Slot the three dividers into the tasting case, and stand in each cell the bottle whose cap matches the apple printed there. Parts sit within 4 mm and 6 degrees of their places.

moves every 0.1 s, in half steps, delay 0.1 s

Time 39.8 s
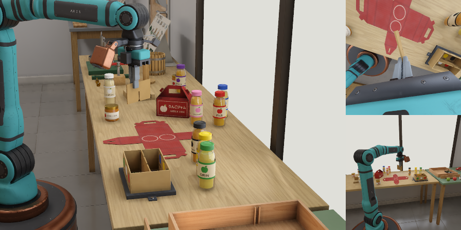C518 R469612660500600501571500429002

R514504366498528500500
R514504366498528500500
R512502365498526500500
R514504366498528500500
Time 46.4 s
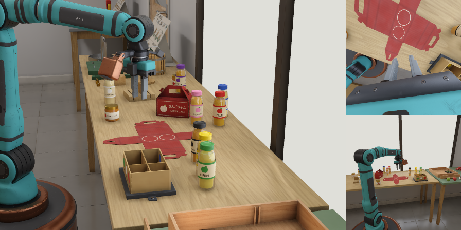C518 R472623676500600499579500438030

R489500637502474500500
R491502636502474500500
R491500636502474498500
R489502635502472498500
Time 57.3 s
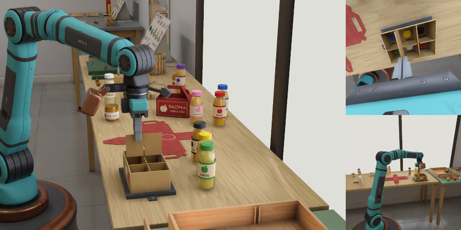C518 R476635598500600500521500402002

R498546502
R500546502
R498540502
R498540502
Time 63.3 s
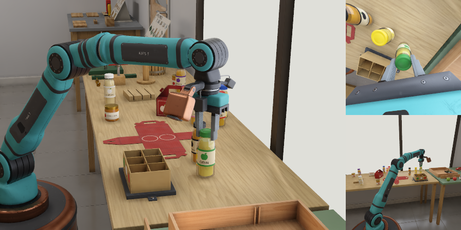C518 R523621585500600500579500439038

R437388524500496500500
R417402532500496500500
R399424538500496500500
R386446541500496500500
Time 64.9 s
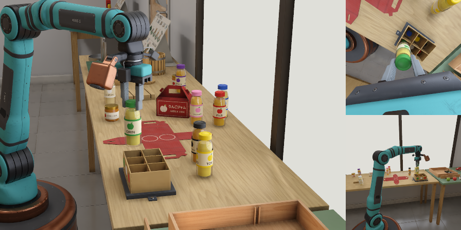C518 R472612604500600500584500445038

R498516502
R498536502
R498548502
R500546502
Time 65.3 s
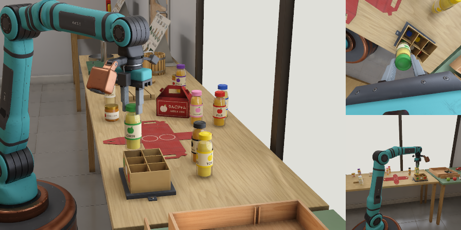C518 R472617604500600501584500446038

R500552502
R497566503
R498570502
R498564502
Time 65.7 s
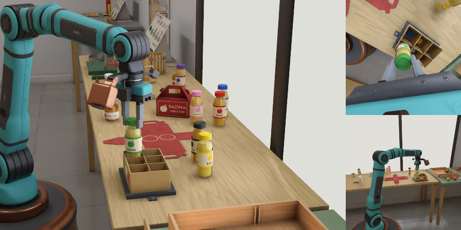C518 R472627604500600500584500446038

R498544502
R497526503
hold
hold
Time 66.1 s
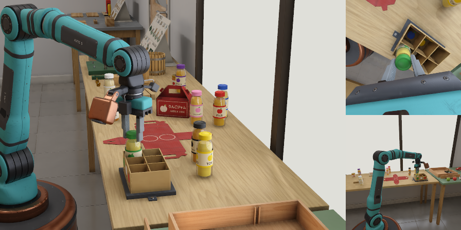C518 R472636604500600500584500445038

hold
R500498502500500500522
hold
hold
hold
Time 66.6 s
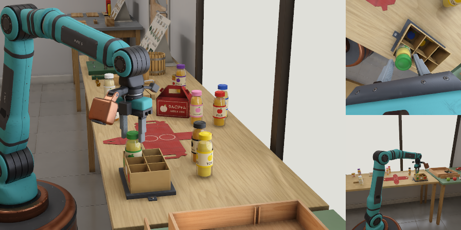C518 R472636604500600500584500445060

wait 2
R498472502
R500446502
R512418503
R532414503
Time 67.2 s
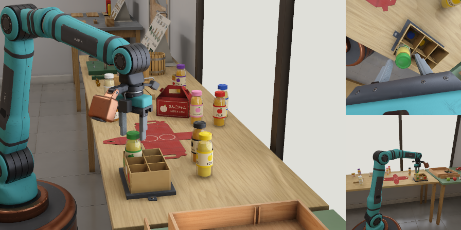C518 R472632604500600500584501445060

R569430504
R602456503
R626484504
R633502504
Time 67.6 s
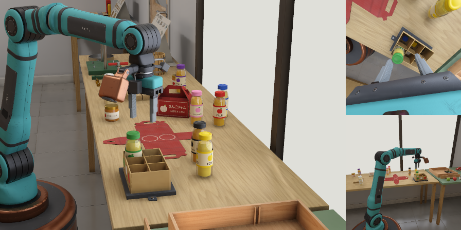C518 R482620604500600500584500445060

R634514506
R630518505498500498500
R626520506
R614518506
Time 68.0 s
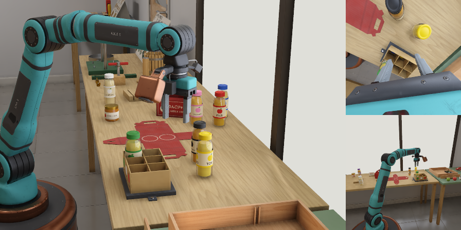C518 R506621605499600500584501446060

R589514504
R561508502
R530502503
R510498502
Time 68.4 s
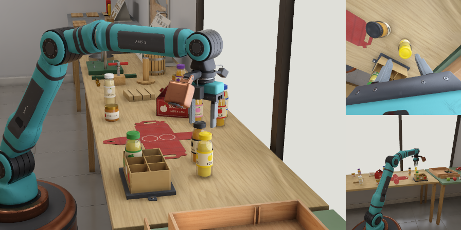C518 R524625605500600500584500446060

hold
hold
hold
R498512502
R496528501
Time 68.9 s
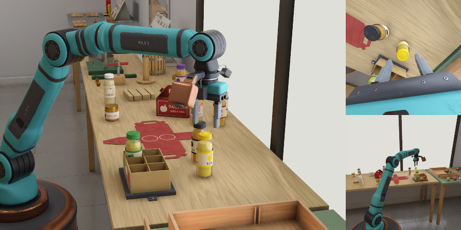C518 R525625605500600500584500446060

R496546501
R496552501
R495546503
R497534503
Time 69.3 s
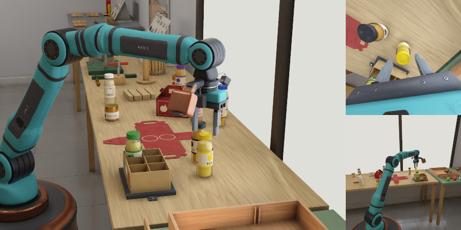C518 R525632605500600500584500446060

R498516502
hold
hold
R498496502500500500460
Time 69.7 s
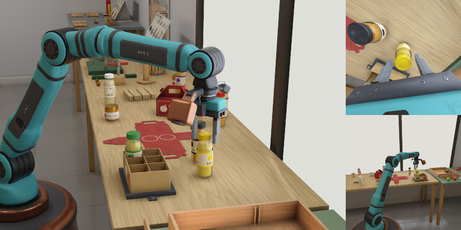C518 R525637605500600500584500446060

R499496504500500500460
R500496502500500500460
R500498502500500500490
R498498502500500500490
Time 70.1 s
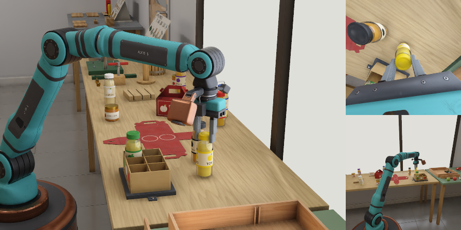C518 R525637605500600500584500446039

R498498502500500500490
hold
hold
hold
hold
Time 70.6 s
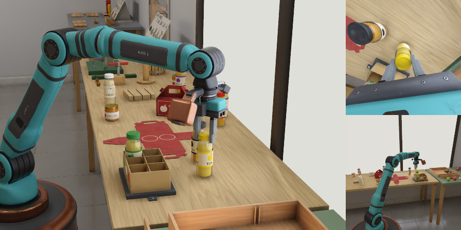C518 R525637605500600500584500446038

R497472503
R492446500
R472412496
R448394486
R421392478
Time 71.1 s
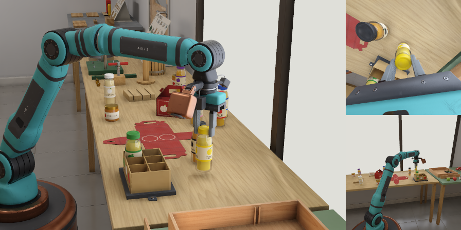C518 R523630604499600500584500446038

R404402472
R396414472
R394418470
R400422473
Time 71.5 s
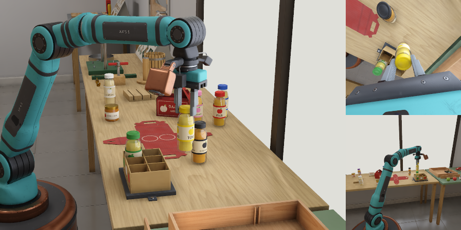C518 R508613600500600500584500446038

R407428475
R427444479
R448458486
R473476494
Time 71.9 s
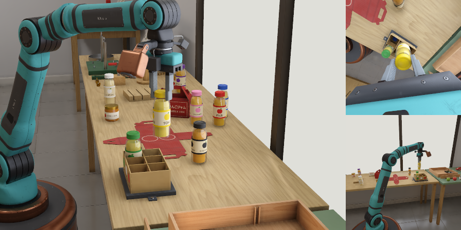C518 R490600594500600500584500446038

hold
hold
hold
R498516502
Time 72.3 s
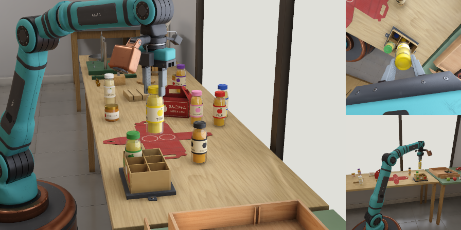C518 R488598594500600500584500446038

R498538502
R498568502
R497580503
R497580503
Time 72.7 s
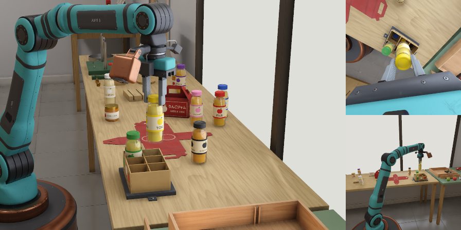C518 R488609593500600500584500446038

R497568503
R498552502
R498544502
R498552502
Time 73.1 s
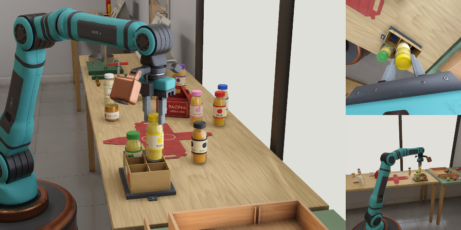C518 R488620593500600500584500446038

R497566503
R497566503
R497554503
R500534502
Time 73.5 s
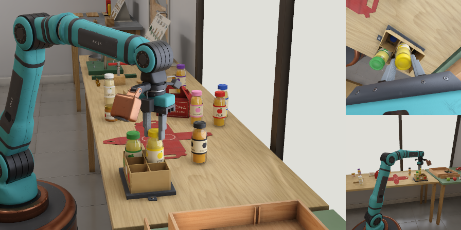C518 R488632594500600500584500446038

R500520502
hold
hold
R498496502
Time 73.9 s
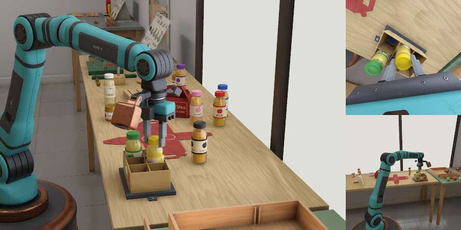C518 R488636594500600500584500446038

hold
hold
R498498502500500500521
hold
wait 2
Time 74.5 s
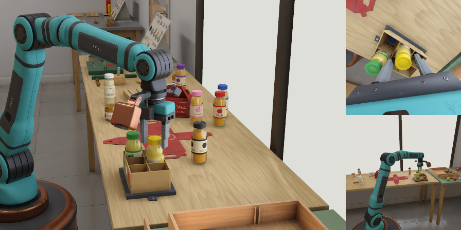C518 R488636593500600500584500446059

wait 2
R500474502
R501448504
R506422512
R517414524
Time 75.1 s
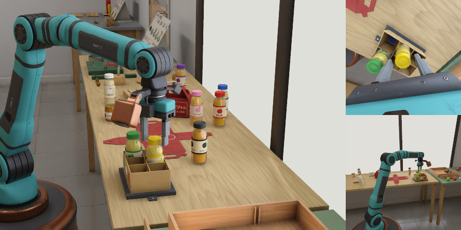C518 R488633593500600500584500446059

R540428548
R562452572
R578480588
R583498595
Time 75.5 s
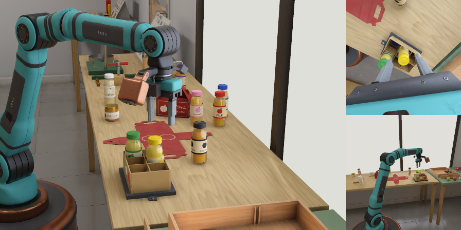C518 R496620602500600500584500446059

R584512597
R582518597
R580518590
R571516582
